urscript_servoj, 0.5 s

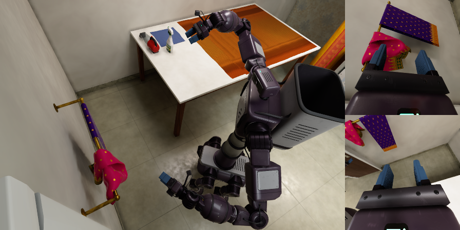R joints 85 85 -44 117 93 -59 -151, 536 -217 1552, 71 48 -51, 56 -83 0, 50. L joints -21 48 23 115 -64 26 -141, 456 498 1191, 93 -36 -1, -6 -14 -99, 70. Torso joints 382. Camera 383 812 2215, 11 -57 -81, -96 -28 7
servoj([1.4756, 1.4856, -0.7643, 2.0504, 1.6307, -1.0247, -2.6403]) # right
rq_move(119) # right
servoj([-0.3742, 0.8313, 0.3957, 2.0038, -1.1145, 0.4547, -2.4662]) # left
rq_move(64) # left
set_torso([0.382])

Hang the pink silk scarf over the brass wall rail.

halt
